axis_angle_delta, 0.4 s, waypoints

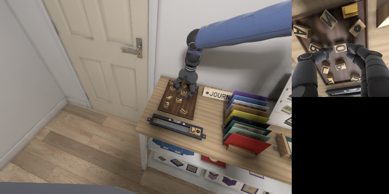R 799 82 33, 0 0 -100, -22 -97 0, 41, tips 0 -33 177, 15 31 178, -15 31 178. Base. Camera 130 31 664, 61 29 -73, 43 -90 0

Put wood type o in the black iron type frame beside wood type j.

position: 0.0 0.0 -0.1; rotation: -0.01 -0.98 -0.20 0.1; gripper: 2.9; thumb: 0.0 0.5 0.0; index: 0.0 -1.0 0.0; middle: 0.0 -0.5 0.0
base: 0.0 0.0 0.0
